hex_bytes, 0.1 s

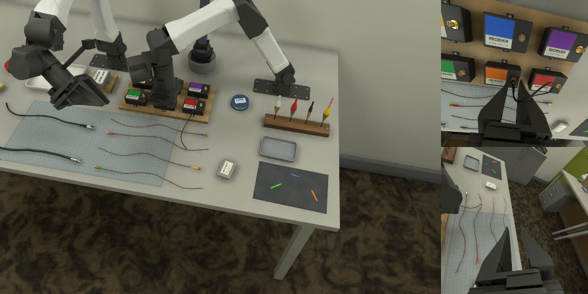R -273 712 638, 69 51 -52, -17 -58 -79, 24. L -120 875 810, 1 100 0, 98 -1 -20, 20. Camera 928, 3 82 58, 100 -4 0

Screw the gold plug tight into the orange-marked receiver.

800800800800800800AF07FB7F57EE8067FF53BBC7
